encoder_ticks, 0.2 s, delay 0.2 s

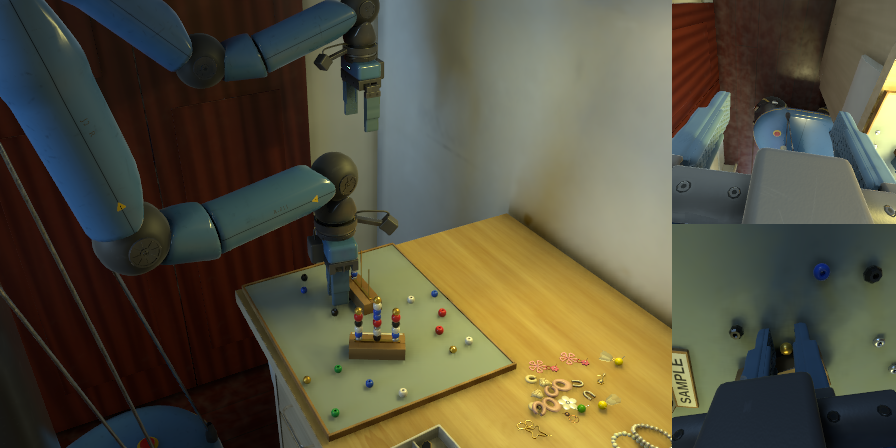R joints -14 5 89 0 -94 -159, 457 -123 24, 0 0 -100, 13 99 0, 20. L joints -1 38 70 0 -108 1, 645 204 197, 0 0 -100, 0 -100 0, 94. Torso joints 704. Base. Camera 141 -957 695, 30 80 -51, 93 -37 -3
1891,2105,3064,2047,975,241,20,2034,2480,2849,2048,815,2062,94,704,0,0,2048

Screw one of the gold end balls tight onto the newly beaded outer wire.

1891,2106,3058,2047,979,241,8,2034,2480,2849,2048,815,2062,94,704,0,0,2048
